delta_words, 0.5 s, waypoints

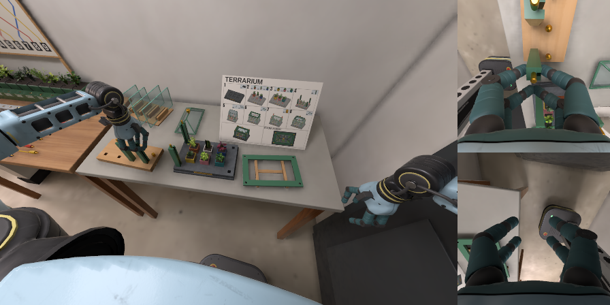R 391 516 165, 0 100 1, -2 1 -100, 46, tips 19 -31 131, 19 31 131, -19 30 131, -19 -30 131. L -342 494 399, 0 100 0, 22 0 97, 13, tips 19 14 129, 19 -15 130, -19 -5 126, -19 4 127. Base. Head 15 53. Camera 636, 0 80 60, 100 0 0

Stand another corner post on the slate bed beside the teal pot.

R right 0 close 1t500500500i500500500m500500500r500500500 L right 45 up 65 near 19 ccw 12 close 13t500473485i500540473m500529479r500471478 B500500500
